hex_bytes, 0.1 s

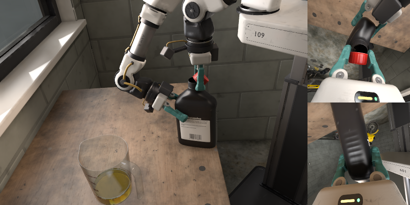R 50 458 621, 84 47 -28, 32 -1 95, 56. L 88 359 613, -1 100 -1, 0 1 100, 36. Camera 579, -5 56 82, 100 9 0

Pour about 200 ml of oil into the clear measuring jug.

80080080080080080059C8058047FF800806A7BA26
